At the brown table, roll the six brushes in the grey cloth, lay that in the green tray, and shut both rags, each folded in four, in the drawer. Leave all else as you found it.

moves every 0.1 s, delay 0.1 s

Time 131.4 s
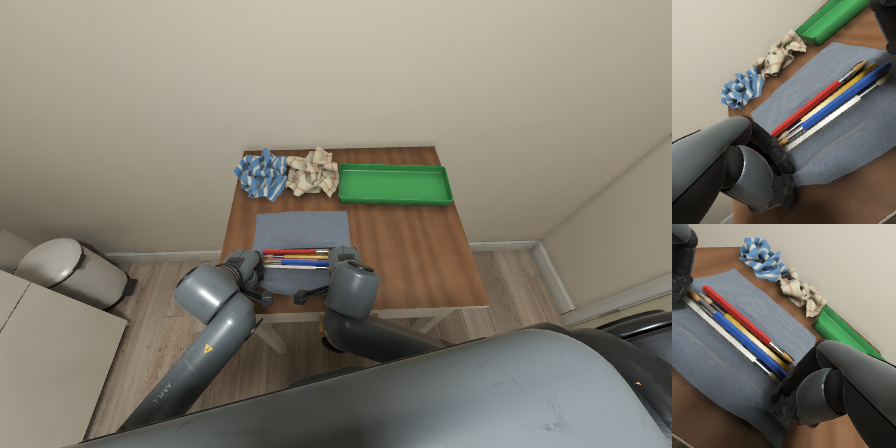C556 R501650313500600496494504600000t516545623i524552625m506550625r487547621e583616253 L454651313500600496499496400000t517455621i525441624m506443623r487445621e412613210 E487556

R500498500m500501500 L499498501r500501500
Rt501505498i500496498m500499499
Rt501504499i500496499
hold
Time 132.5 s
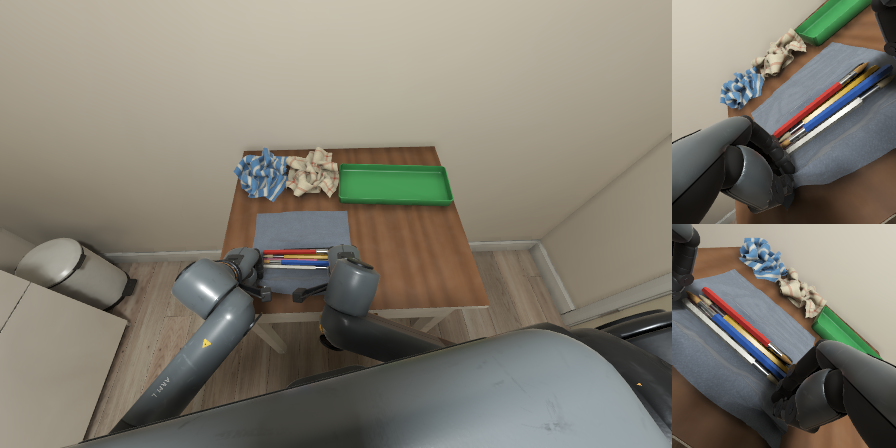C556 R501650313501600495494505600000t516542623i524553625m506551624r487551621e582616253 L454650313500600494499494400000t517456621i525441624m506443623r487446621e412613212 E487556

R500501500501500501500t500483501i501513501m500517501r499517500
R500501501502500501500t500479501i502517501m500519501r498518500
R500502500503500500500t500485500i501514500m500513500
R499502500503500500500r499506500
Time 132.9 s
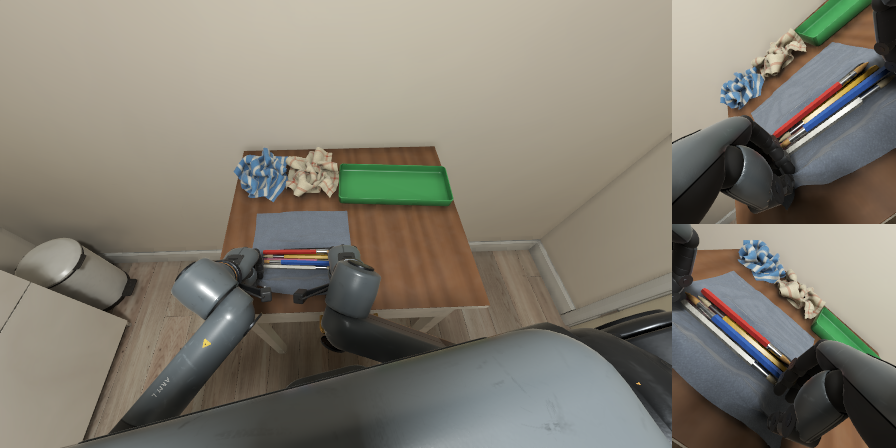C556 R501650314500600497494503600021t516528624i525565626m506566625r486566621e583616253 L454650313500600494499494400000t517456621i525441624m506443623r487446621e412613212 E487556

R499502500503500500500t501498500i500503499
R500502500503500500500
R500503500503500500500
R500504500502500500500
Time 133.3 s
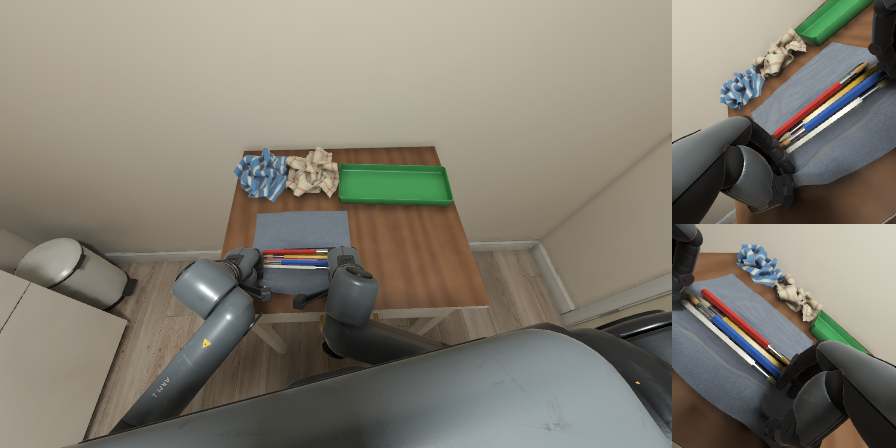C556 R500651314500600501494499600034t517521624i526572625m506572625r485572621e584615252 L454650313500600494499494400000t517456621i525441624m506443623r487446621e412613212 E487556

R500505500502500500500
R500505500
R500505500
R500504500
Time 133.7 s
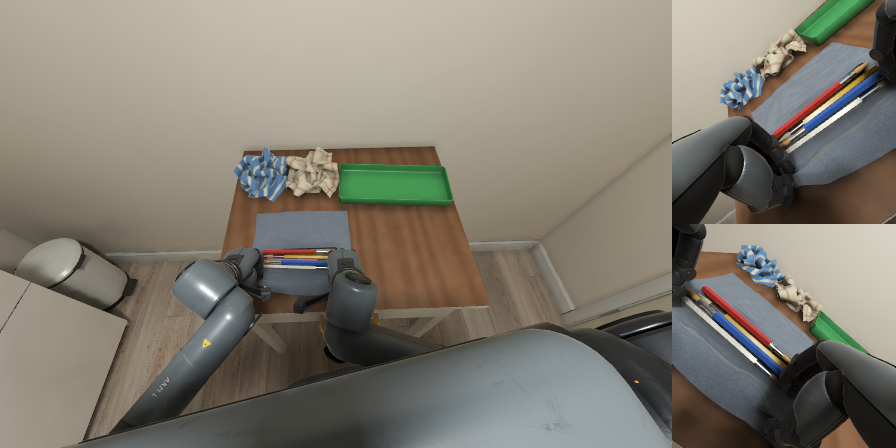C556 R500653314500600504494496600034t517521624i526572625m506572625r485572621e584615252 L454650313500600494499494400000t517456621i525441624m506443623r487446621e412613212 E487556

hold
hold
hold
R500501500
R500503500
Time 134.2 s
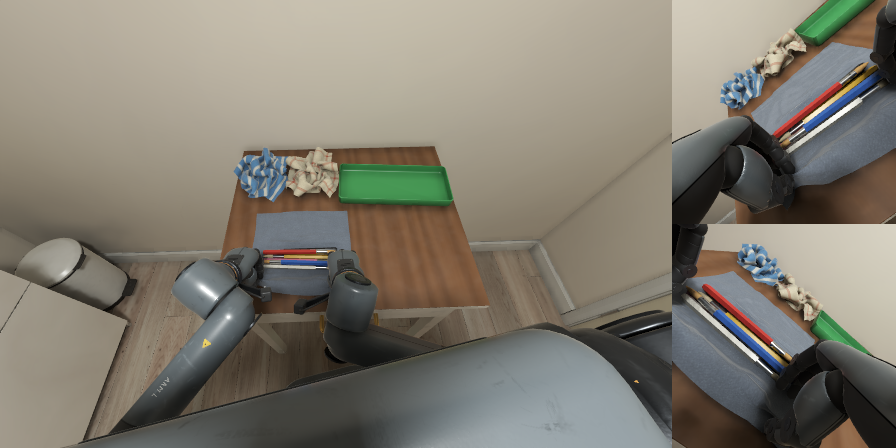C556 R500654314500600504494496600034t517521624i526572625m506572625r485572621e585615251 L454650313500600494499494400000t517456621i525441624m506443623r487446621e412613212 E487556

R500504500
R500503500
R500504500
L500500500
